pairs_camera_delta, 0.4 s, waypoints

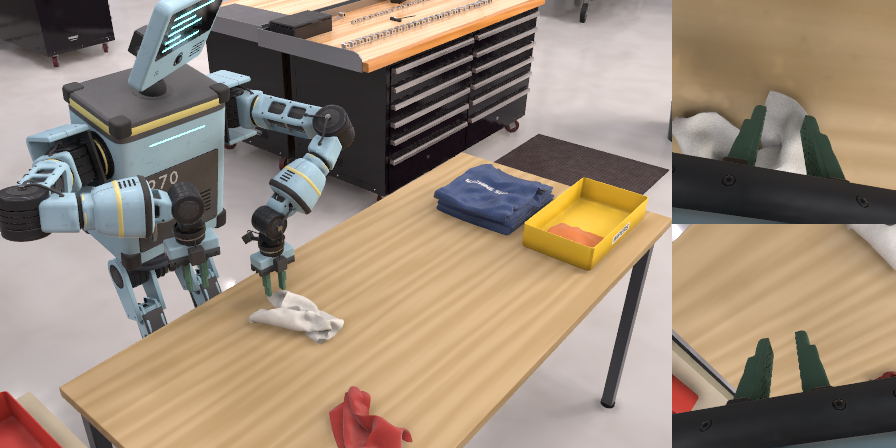R -312 134 1553, 2 86 51, 89 -25 39, 24. L -165 174 1877, 3 86 51, 76 -35 55, 36. Base. Camera 1138, -2 -86 -51

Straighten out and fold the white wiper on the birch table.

R: position x=+0 y=+0 z=+0 | L: position x=+2 y=+21 z=+11 | base forward=+0 left=+0 turn_left=+0.0
